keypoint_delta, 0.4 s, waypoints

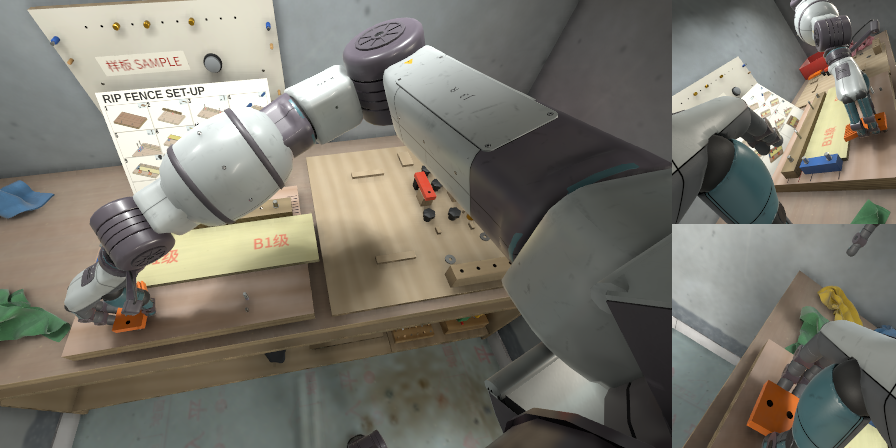R -410 570 203, -3 100 1, -99 -3 -17, 48, tips 22 23 153, 30 91 155, 6 92 154. L -711 415 187, 26 94 23, -71 35 -62, 119, tips 21 14 152, 30 -130 154, 6 -130 154. Base. Head -27 54. Camera 655, 0 81 59, 100 0 0

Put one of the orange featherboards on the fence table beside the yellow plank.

R500511500485499498514500503t501523495i500483496m500491498 L500500500i500500500m500500500 B500500500 E500500
